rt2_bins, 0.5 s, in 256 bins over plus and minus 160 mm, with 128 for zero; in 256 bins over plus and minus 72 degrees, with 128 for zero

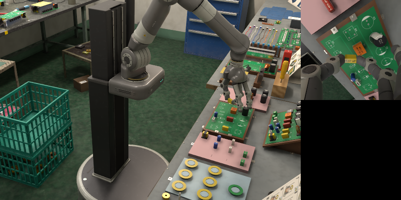R 542 85 92, 1 -1 -100, 83 -55 1, 21, tips 0 -24 175, 30 95 176, 0 21 178, -30 95 176. Base. Camera 777 -1396 881, -36 79 -49, 90 43 3

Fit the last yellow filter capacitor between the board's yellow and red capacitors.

0 144 44 120 128 128 171 244 128 128 128 128 128 128 128 128 128 128 128 128 128 128 128
